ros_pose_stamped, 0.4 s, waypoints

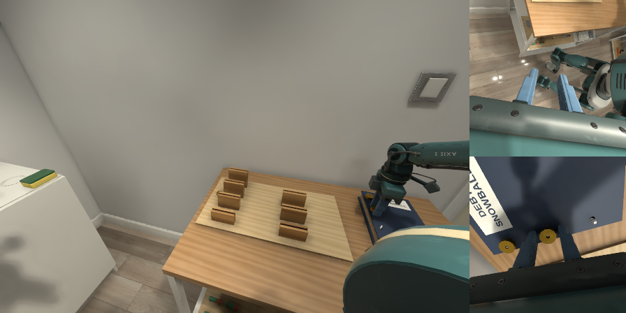R 260 -665 837, -1 0 -100, -59 81 0, 34. L 399 208 1132, -6 -56 -83, -91 -32 27, 32. Base. Head -28 30. Camera 109 -43 1282, 76 -41 -50, -48 -88 0
right_pose: {position: {x: 0.2600, y: -0.6650, z: 0.8367}, orientation: {x: 0.310, y: -0.951, z: 0.000, w: 0.003}}
right_gripper: {position: 0.0341}
left_pose: {position: {x: 0.3993, y: 0.2083, z: 1.1324}, orientation: {x: 0.800, y: -0.523, z: 0.136, w: 0.260}}
left_gripper: {position: 0.0324}
base: {forward: 0.0000, left: 0.0000, turn_left: 0.000}
head: {pan: -0.497, tilt: 0.520}

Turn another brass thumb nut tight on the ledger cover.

right_pose: {position: {x: 0.2601, y: -0.6649, z: 0.8375}, orientation: {x: 0.709, y: -0.705, z: 0.001, w: 0.003}}
left_pose: {position: {x: 0.3993, y: 0.2082, z: 1.1321}, orientation: {x: 0.800, y: -0.523, z: 0.136, w: 0.260}}
